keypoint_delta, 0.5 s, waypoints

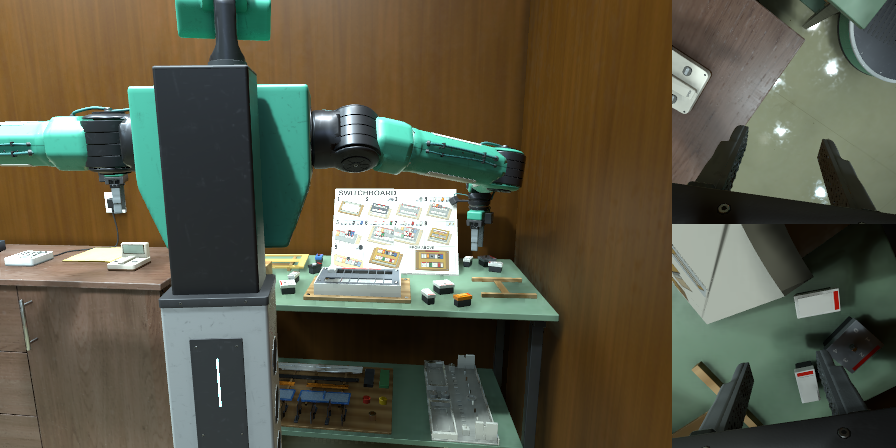R 464 372 1470, 0 100 -1, 52 1 86, 56. L -635 202 1314, 0 100 0, 30 0 -95, 62. Base. Camera 459, 0 20 98, 100 2 0

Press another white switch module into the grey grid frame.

R521531534452494531452493532 L500500500500500501500500501
